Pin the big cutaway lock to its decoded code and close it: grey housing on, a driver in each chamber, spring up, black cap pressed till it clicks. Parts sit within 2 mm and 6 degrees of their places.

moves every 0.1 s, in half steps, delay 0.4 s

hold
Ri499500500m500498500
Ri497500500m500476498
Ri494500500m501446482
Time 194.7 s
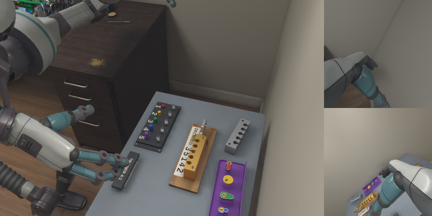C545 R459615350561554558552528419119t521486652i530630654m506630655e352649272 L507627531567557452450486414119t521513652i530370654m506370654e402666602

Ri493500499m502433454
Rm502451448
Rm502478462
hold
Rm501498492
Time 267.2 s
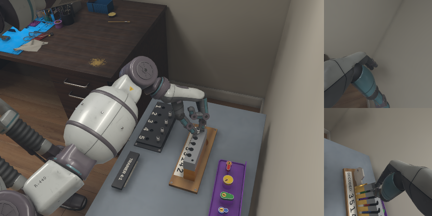C545 R514669400526588461593488536000t521544653i524571655m509555579e411641318 L507587531567557452450486414119t521513652i530370654m506370654e408635596

Rt500493500i499507500m500498504
Rt500495500m500499509
Rm500499507
hold
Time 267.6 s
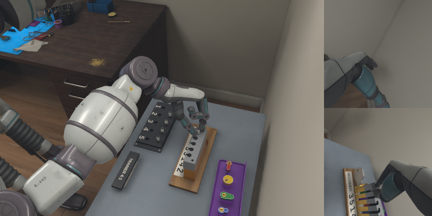C545 R514669400526588461593488536001t522543653i524573655m509555579e411641318 L507587531567557452450486414119t521513652i530370654m506370654e408635596

Rm500500503
R497490504m500500503
R494472511
R484474532m500500503e518486515
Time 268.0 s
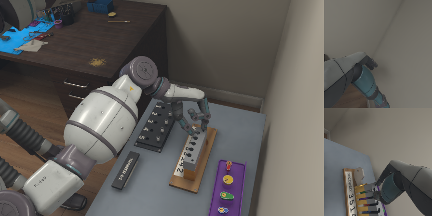C545 R514669400526588461593488536009t522537653i523579655m509553587e411641318 L507587531567557452450486414119t521513652i530370654m506370654e408635596

R470498559m500501503e523500527
R458524577500500502500e523518539
R454534587e524528548
R454538589e525530554
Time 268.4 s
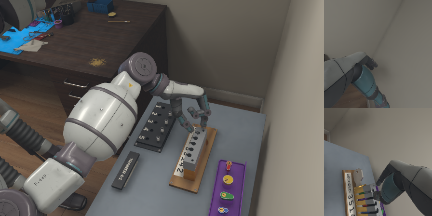C545 R512665403527588461593488536009t522537653i523580655m509553590e413639319 L507587530567557452450486414119t521514652i530370654m506370654e408635596

R454542587500500502500e525532556
R455542585
R457540581
R465546566
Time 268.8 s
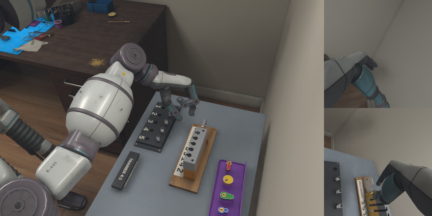C545 R503671420526588461593488536009t522537653i523580655m509554592e418644328 L507587531567557452450486414119t521513652i530370654m506370654e408635596

R478552544
R489552521e496522516
R495544507
R500528500
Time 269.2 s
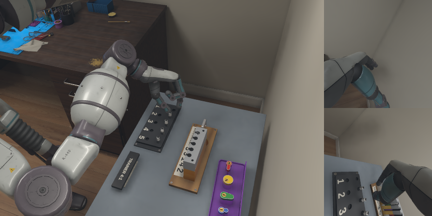C545 R495680437526589461593489536010t522537653i523580655m509554592e421651340 L507587531567557452450486414119t521513652i530370654m506370654e408635596

R500514500
hold
hold
hold
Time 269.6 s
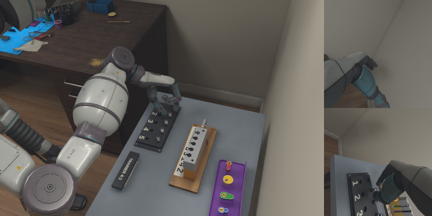C545 R493689439525588461593489536010t522537653i523579655m509554592e421655342 L507587531567557452450486414119t521514652i530370654m506370654e408635596

hold
R498504500t500503500i501495500
R496506499t500504500i501494500
Ri501494500
Rt500504500i501494500
Ri500494500
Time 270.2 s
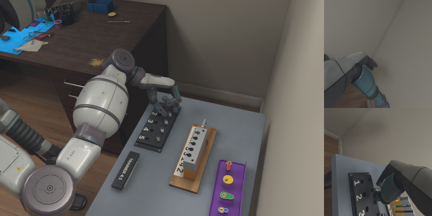C545 R493690440525589461593489536009t522537653i523579655m509554592e420656342 L507587531567557452450486414119t521513652i530370654m506370654e408635596

Rt499503500i500494499
Rt499504500i500495500
Rt500502500i501496499
Rt501505498i501493497m500500498
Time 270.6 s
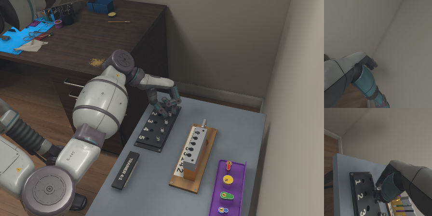C545 R493690439525589461593489536002t522541653i524573655m509554592e420656342 L507587531567557452450486414119t521513652i530370654m506370654e408635596

R500498500t502509497i502490496m500499496
R500482498
R500462498t502510497m500500496
R500438498m500500496e516468498
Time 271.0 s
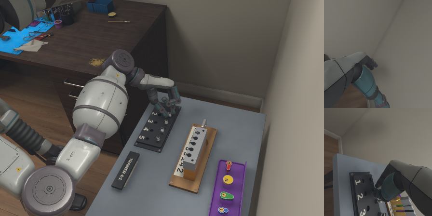C545 R493690440525589461593489536000t521543654i524569656m509554592e420656342 L507587531567557452450486414119t521513652i530370654m506370654e408635596

R503424490i501491497m500500496e519458494
R515424462m500500496e506456473
R525440433e490462452
R532454413m500500496
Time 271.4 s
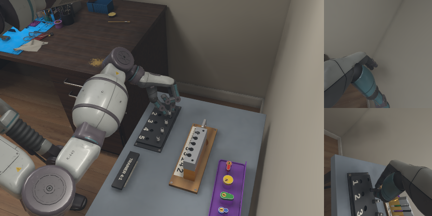C545 R493687439525589461593489536000t521543653i525568655m509553588e420655341 L507587531567557452450486414119t521513652i530370654m506370654e408635596

R533462405500500502500
R535462404
R535464406m500501498e468468437
R532468411e467468441
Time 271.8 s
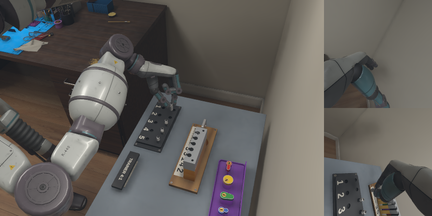C545 R495672432526589461593489536000t521544653i525568655m509554583e422646336 L507587531567557452450486414119t521513652i530370654m506370654e408635596

R531470415
R532484428m500501499
R532502444
R527516465
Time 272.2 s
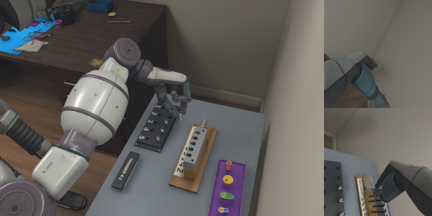C545 R503663410525589461593490536000t521544653i525568655m509554580e414639320 L507587531567557452450486414119t521513652i530370654m506370654e408635596

R520522483
R511516495
hold
hold
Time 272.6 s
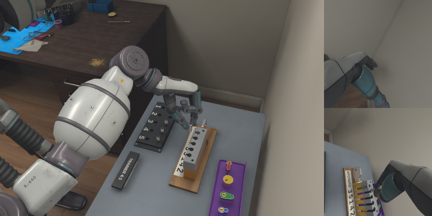C545 R510661396524589461593490536000t521544653i525568655m509555579e409638314 L507587531567557452450486414119t521513652i530370654m506370654e408635596

hold
hold
R501502504497500496500
R501504508493500495500
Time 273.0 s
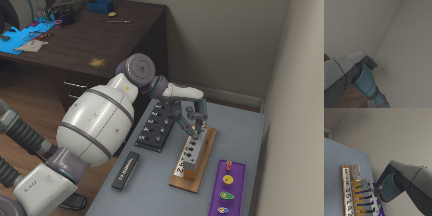C545 R512664395524589461593490536000t521544653i525568655m509555579e409639314 L507587531567557452450486414119t521513652i530370654m506370654e408635596

R499510508
R500512502498500498500
R500518498e496504497
R500518498
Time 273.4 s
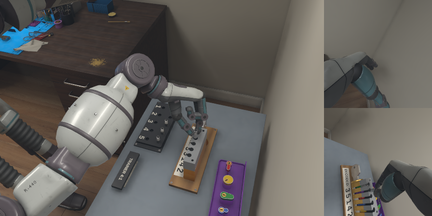C545 R512664395526588460593489536000t521544653i525568655m509555579e409639314 L507587531567557452450486414119t521513652i530370654m506370654e408635596

R500518500
R500514500
R500508500
R500504500
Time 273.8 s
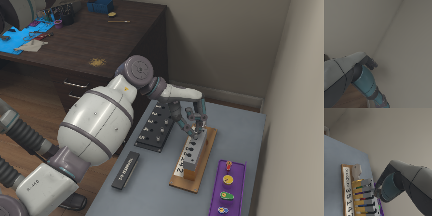C545 R512666396527587458593488536000t521544653i525568655m509555579e409640315 L507587531567557452450486414119t521513652i530370654m506370654e408635596

hold
Rt503509498
hold
hold
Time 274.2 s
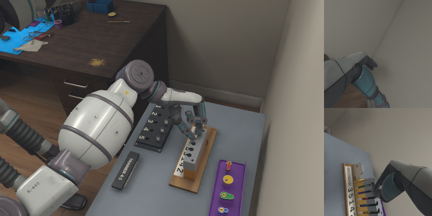C545 R512669395527587458593488536000t521544653i525568655m509555579e409641315 L507587531567557452450486414119t521513652i530370654m506370654e408635596

Rt501505499i500496499
Rt499500500i500499500
Rt500499500i500501500
hold
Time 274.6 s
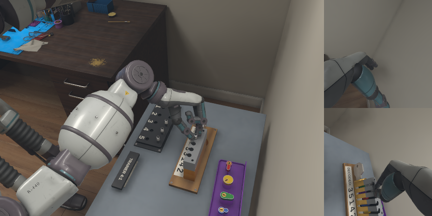C545 R512669395527587458593488536000t522544653i525568655m509555579e408641315 L507587531567557452450486414119t521513652i530370654m506370654e408635596

Rt500499499i500501499
Rt500499500
Rt500495500i499505500m500500501
Rt500493500i499510500m500500502
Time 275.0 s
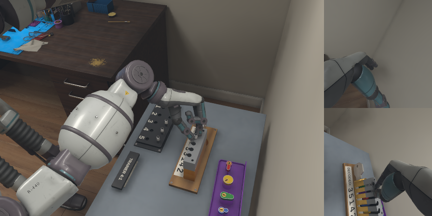C545 R512669395527587458593488536000t521542653i524569655m509555579e408641315 L507587531567557452450486414119t521513652i530370654m506370654e408635596

Rt500495500m500499509
Rt500498500i499505500m500499506
Rt500501500m500497506
Rm500498505
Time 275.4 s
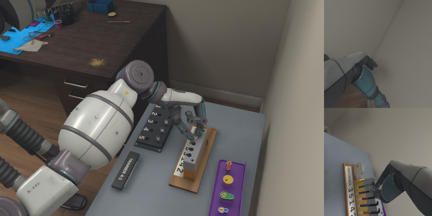C545 R512669396527587458593488536002t521541653i524571655m509556579e408641315 L507587531567557452450486414119t521513652i530370654m506370654e408635596

R497490504
R494474511
R482474528m500501502
R467496552502500502500
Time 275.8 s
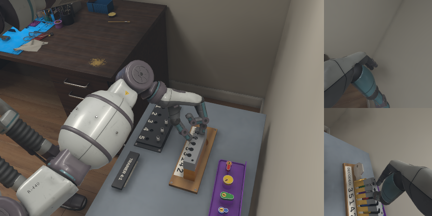C545 R512669395527587458593488536010t521536653i523579655m509554586e408641315 L507587531567557452450486414119t521513652i530370654m506370654e408635596

R455522569m500501502e518516531
R450536576502500502500m500501502e518524535
R449540578502500502500e519530541
R449542578e518536545
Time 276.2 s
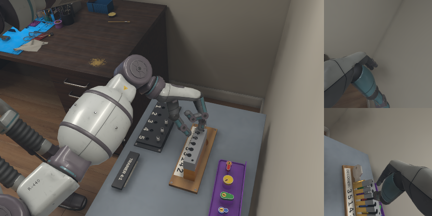C545 R509665399527587458592488536009t521537653i523579655m509553591e411641317 L507587531567557452450486414119t521513652i530370654m506370654e408635596

R452540574502502502500e518534547
R452544572504500503500e512536544
R462546558e505534535
R477552535e497532524
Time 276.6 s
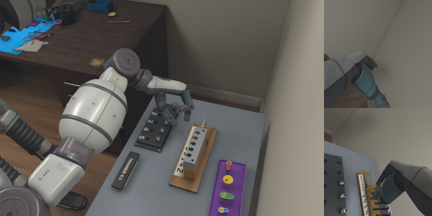C545 R499673415526588460593489536009t521537653i523579655m509554593e414647325 L507587531566557452450486414119t521514652i530370654m506370654e408635596

R490550517e492526513
R497544504e491520505
R500528500
hold
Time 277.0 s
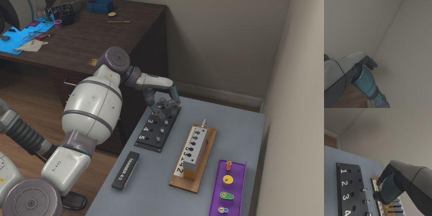C545 R491681428525589461593489536009t521537653i523579655m509554593e416652332 L507587531567557452450486414119t521513652i530370654m506370654e408635596

hold
R500500500
hold
hold
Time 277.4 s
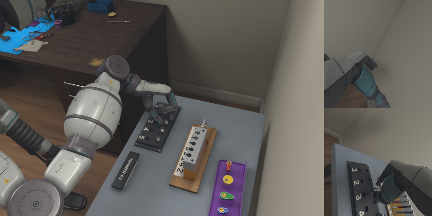C545 R489690430525589461593489536009t521537653i523579655m509554593e414657333 L507587531566557452450486414119t521514652i530370654m506370654e408635596

R498502498t500502500i500497500
R498504498t500504500i500495500
hold
Rt500503500i500495500
Rt500503500i501495500
Rt500503500i501495500
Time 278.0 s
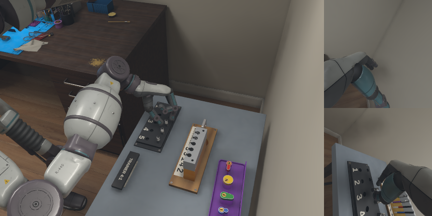C545 R489690430525589461593489536008t521538653i523578655m509554593e414657333 L507587531567557452450486414119t521513652i530370654m506370654e408635596

Rt500503500i501495500
Rt500499500i500499500
Rt500502499i500496498m500500499
R500498500t501506498i501493497m500500497
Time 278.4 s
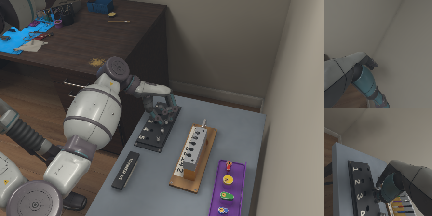C545 R489690430525589461593489536000t521542653i524572655m509554593e414657333 L507587531567557452450486414119t521513652i530370654m506370654e408635596

R500484500t501509497i501492497m500499496
R500464500m500500496
R500440498t501508498m500500496
R503424492m500500496e519462494
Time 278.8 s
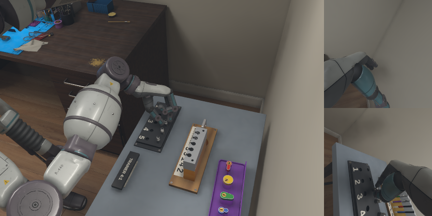C545 R489690430525589461593489536000t521542653i524569655m509554592e414657333 L507587531567557452450486414119t521514652i530370654m506370654e408635596

R514426468m500500496e509454477
R526436441m500500496e493458459
R533452422e481464447
R536460412m500500496e473468444
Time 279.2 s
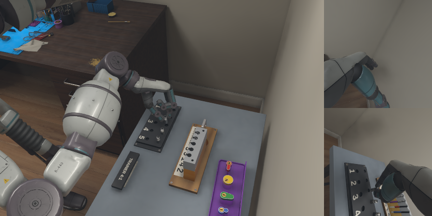C545 R489683430525589461593489536000t521543652i525569654m509554588e416655333 L507587531567557452450486414119t521513652i530370654m506370654e408635596

R538464410e469470443
R540464412e469468447
R537466418m500501498e472472454
R537470422e473474460
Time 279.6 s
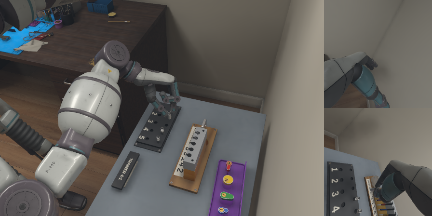C545 R494670420525589461593490536000t521543652i525569654m509554583e415646326 L507587531567557452450486414119t521513652i530370654m506370654e408635596

R533486436e478486469
R533500448e483492480
R526518469
R522518485
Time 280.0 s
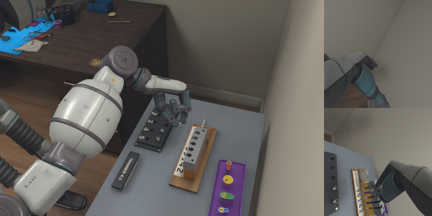C545 R503662399525589461593490536000t521543652i525569654m509554580e407639313 L507587531567557452450486414119t521513652i530370654m506370654e408635596

R511516495
hold
hold
hold
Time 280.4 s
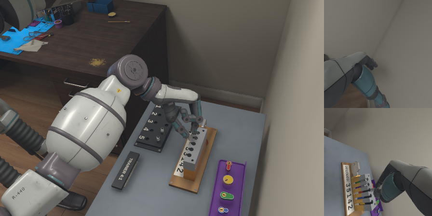C545 R509662390525589461593490536000t521543652i525569654m509555579e405638310 L507587531567557452450486414119t521513652i530370654m506370654e408635596

hold
hold
R502504502
R502506502
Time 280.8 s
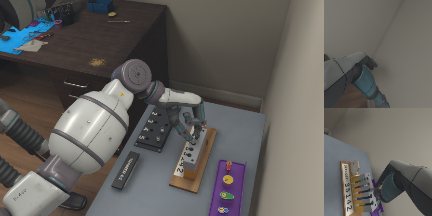C545 R510663389525589461593490536000t521543652i525569654m509555579e405639310 L507587531567557452450486414119t521513652i530370654m506370654e408635596

R502510502
R500514500
R500518500
R500518500
R500516500
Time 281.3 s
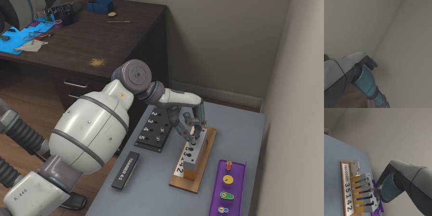C545 R510664390525589461593490536000t521543652i525569654m509555579e405639311 L507587531567557452450486414119t521513652i530370654m506370654e408635596

R500514500
R500508500
hold
hold
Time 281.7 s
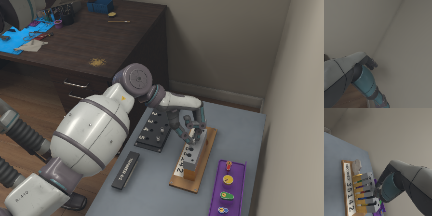C545 R510667390525589461593490536000t521543652i525569654m509555579e404641311 L507587531567557452450486414119t521514652i530370654m506370654e408635596

hold
hold
Rt501504499i501496499
Rt501500500i500499500
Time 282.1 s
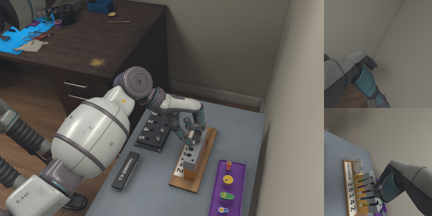C545 R510669390525589461593490536000t521543652i525569654m509555579e404642311 L507587531567557452450486414119t521513652i530370654m506370654e408635596

Rt500499500i500501500
Rt500499500
Rt500499500i500501500
Rt500499500i500501500
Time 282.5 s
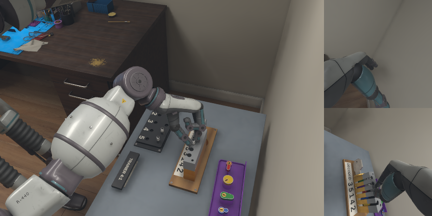C545 R510669390525589461593490536000t521543652i525570655m509555579e404642311 L507587531567557452450486414119t521513652i530370654m506370654e408635596

Rt500495500i499506500m500500501
Rt500495500i499507500m500498504
Rm500499509
Rt500499500i499504500m500499507
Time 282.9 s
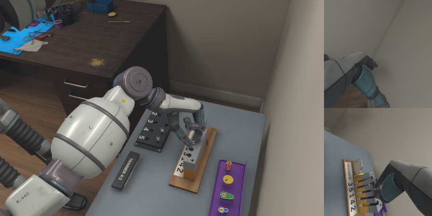C545 R510669390525589461593490536001t521541653i524571655m509555579e404642311 L507587531567557452450486414119t521514652i530370654m506370654e408635596

R497490504
R493474509i500501500m500500503
R480476526e511488506
R464498546m499500503e513502512
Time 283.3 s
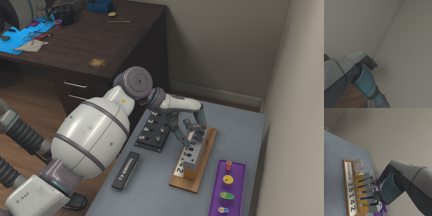C545 R510669390525589461593490536008t521537653i523578655m509553585e404642311 L507587531567557452450486414119t521514652i530370654m506370654e408635596

R451522562m499500503e513520522
R446534570e512530528
R446538572m500501502e514532532
R444542573502500502500m500501502e513536536
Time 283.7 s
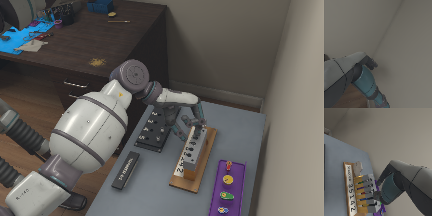C545 R507666393525589461593489536009t521537653i523579655m509553589e405640311 L507587531567557452450486414119t521513652i530370654m506370654e408635596

R446542570e513536538
R449542564e511534536
R461548549e504534529
R476552531e497532520
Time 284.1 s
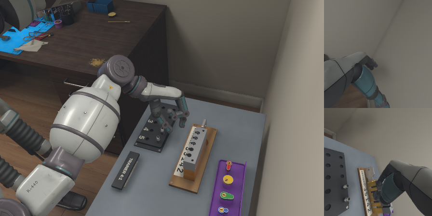C545 R496673408525589461593489536009t521537653i523579655m508554592e408646316 L507587531566557452450486414119t521513652i530370654m506370654e408635596

R490550513e491526509
R496542503e490520503
R500526500e492512501
R500512500e496506499
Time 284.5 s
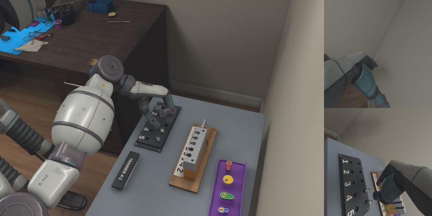C545 R487682420525589462593489536009t521537653i523579655m508554593e410653324 L507587531567557452450486414119t521513652i530370654m506370654e408635596

Re498500500
hold
hold
hold
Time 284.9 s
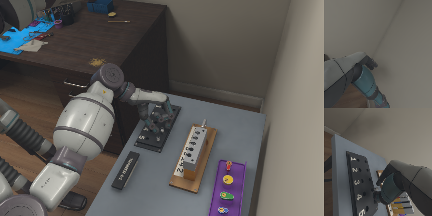C545 R486690421525589462593490536009t521537653i523579655m508554593e408658325 L507587531567557452450486414119t521514652i530370654m506370654e408635596

hold
R500502498i500499500
R500504498t500504500i500495500
hold
Ri500495500
Rt500503500i501495500
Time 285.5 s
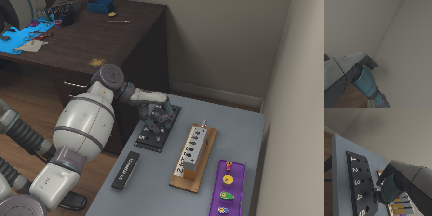C545 R486690421524589462593490536009t521537653i523579655m508554593e407658325 L507587531567557452450486414119t521513652i530370654m506370654e408635596

Ri501495500
Rt500503500i501495500
Rt500503500i501495500
Rt500501500i500498499
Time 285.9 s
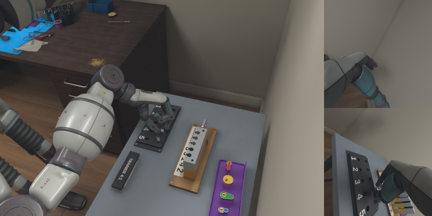C545 R486690421525589462593490536003t521540653i524574655m508554593e407658325 L507587531567557452450486414119t521513652i530370654m506370654e408635596

R500498500t500503499i500495498m500500498
R500480500t501507498i501492497m500499496
R500458498t501509497i501492497
R503430494i501491497m500500496e519466496
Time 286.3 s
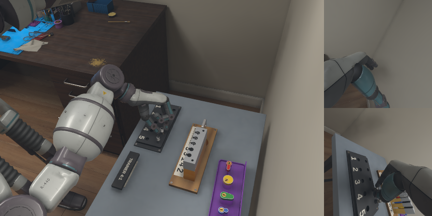C545 R486690421525589462593490536000t521542653i525570656m508554593e407658325 L507587531567557452450486414119t521513652i530370654m506370654e408635596

R508416487m500500496e519456490
R522422458m500500496e506452473
R537438430m500500496e488456456
R548450410e475460446
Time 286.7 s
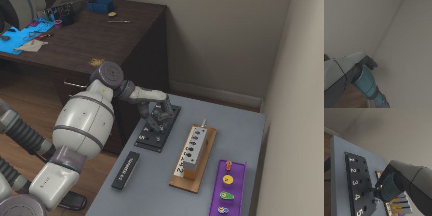C545 R486685420525589462593490536000t521543653i525569655m508553589e409654324 L507587531567557452450486414119t521513652i530370654m506370654e408635596

R549454406m501500496e471462448
R549458408e470464452
R547462415m500500497e473468458
R544476427500500498500m500501498e476478467
